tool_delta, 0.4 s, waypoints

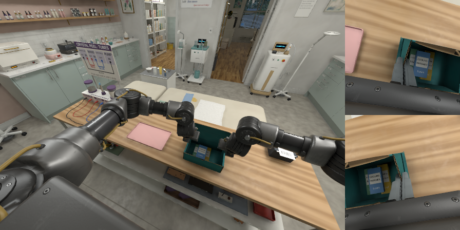R 296 576 387, 20 86 47, 92 0 -38, 2. L 103 575 470, 20 86 47, 92 1 -40, 2. Base. Camera 735, 0 65 76, 100 0 0

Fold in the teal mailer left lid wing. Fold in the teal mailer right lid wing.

R481499507499519501498 L481500507500519500498 B500500500
